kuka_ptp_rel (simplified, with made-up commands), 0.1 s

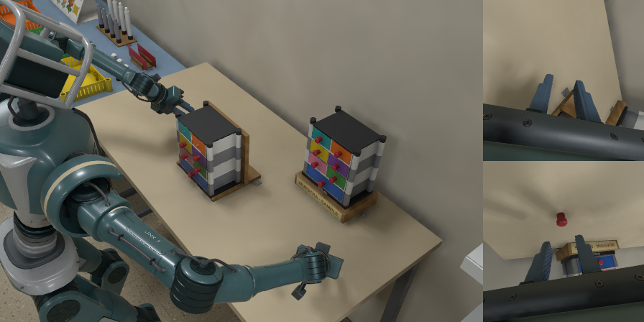R joints 88 80 -113 77 -39 33 -64, 524 -503 62, 64 34 -69, -47 88 0, 35. L joints 102 52 -121 111 -136 44 -47, 558 214 102, 67 -13 -73, 52 -62 59, 31. Torso joints 403. Base. Camera -139 -985 1088, 47 59 -66, 79 -61 2

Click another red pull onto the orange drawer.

R: PTP_REL {A1 -1.63, A2 -1.04, A3 0.36, A4 -0.90, A5 1.77, A6 -0.85, A7 -1.60}
